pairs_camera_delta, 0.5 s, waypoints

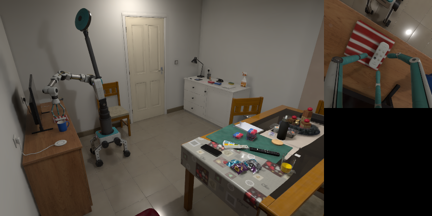R -1168 84 2097, 1 93 37, 54 31 -79, 69, tips 0 -43 199, 34 20 200, -34 20 200. Base. Camera 1718, -1 -93 -37

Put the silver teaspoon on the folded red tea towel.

position x=-108 y=-92 z=+129 rotation rx=+0.1 ry=+0.1 rz=-0.2 grip=-3 thumb thumb_x=+0 thumb_y=+4 thumb_z=+1 index index_x=+0 index_y=+0 index_z=-1 middle middle_x=+0 middle_y=+0 middle_z=-1 | base forward=+0 left=+0 turn_left=+0.0
